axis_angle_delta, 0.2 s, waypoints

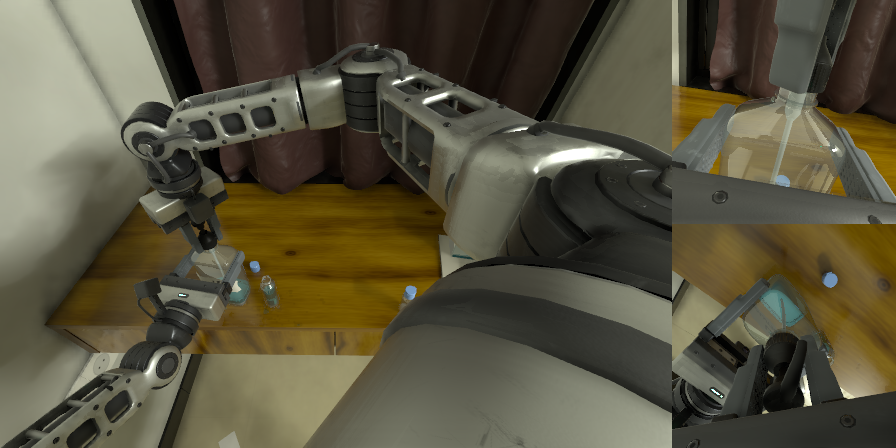R 500 -159 952, 0 0 -100, 5 -100 0, 30. L 506 -165 895, 53 -85 0, -85 -53 0, 82. Base. Head -48 45. Camera 94 -60 1338, 47 -52 -71, -74 -67 0

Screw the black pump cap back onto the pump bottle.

right position: 0.0 0.0 -0.4; rotation: -0.01 0.02 -1.00 21.2; gripper: 2.0
left position: 0.1 0.0 0.1; rotation: 0.03 -0.59 0.81 0.1; gripper: 7.1
base: 0.1 0.0 0.0
